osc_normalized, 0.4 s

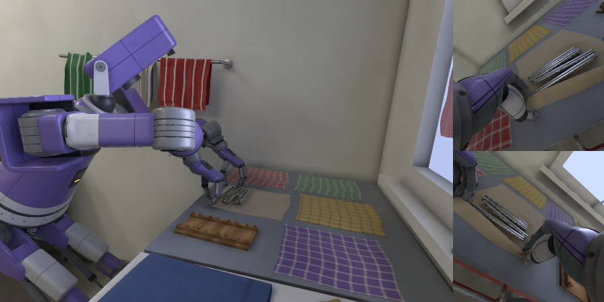R 457 71 795, 4 -1 -100, 99 -15 4, 0, tips 15 42 124, 22 53 126, 2 47 125, -12 47 121. L 506 262 795, 1 0 -100, -99 15 -1, 32, tips 15 -23 124, 21 -70 125, 4 -70 125, -13 -71 121. Base. Camera 593 -818 1157, -11 97 -21, 99 12 6

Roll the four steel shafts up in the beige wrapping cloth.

[0.000, 0.000, 0.000, 0.000, 0.000, 0.000, 0.99, 0.000, 0.000, 0.000, 0.000, 0.000, 0.000, 0.000, 0.000, 0.000, 0.000, 0.000, 0.000, 0.002, 0.000, -0.002, 0.000, 0.000, 0.000, 0.32, 0.000, 0.000, 0.000, 0.000, 0.000, 0.000, 0.000, 0.000, 0.000, 0.000, 0.000, 0.000, 0.000, 0.000, 0.000]
